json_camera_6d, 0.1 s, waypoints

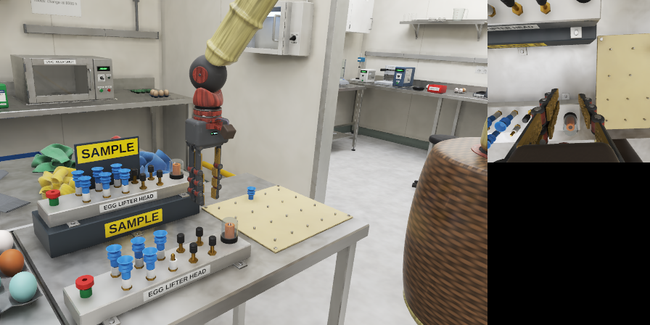R -90 72 902, -5 95 29, 75 -16 64, 39. Base. Camera 1319, 5 -95 -31
{"arm": {"position": [-0.090, 0.072, 0.902], "rotation": [-0.658, -0.250, 0.710, 0.752, -0.162, 0.639], "gripper": 0.039}, "base": [0.000, 0.000, 0.000]}

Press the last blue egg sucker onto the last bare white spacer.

{"arm": {"position": [-0.064, 0.062, 0.952], "rotation": [-0.657, -0.252, 0.711, 0.753, -0.171, 0.635], "gripper": 0.039}, "base": [0.000, 0.000, 0.000]}
